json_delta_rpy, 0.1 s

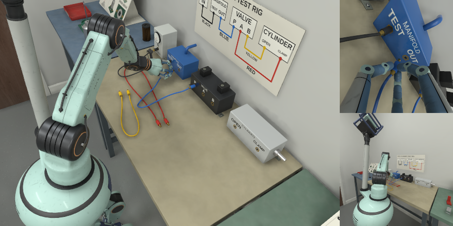R 540 423 53, 82 9 -57, 37 -83 41, 10, tips 0 -15 146, 8 5 143, -10 10 145. Base. Camera 45 -589 924, 31 61 -73, 90 -43 2

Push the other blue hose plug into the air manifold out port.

{"arm": {"position": {"x": 1.8, "y": -1.2, "z": -0.8}, "rotation": {"roll": -0.3, "pitch": 0.3, "yaw": -0.7}, "grip": 0.00, "thumb": {"thumb_x": 0.0, "thumb_y": -1.8, "thumb_z": 1.2}, "index": {"index_x": 2.1, "index_y": 2.0, "index_z": 1.6}, "middle": {"middle_x": -2.3, "middle_y": 0.8, "middle_z": 1.1}}}
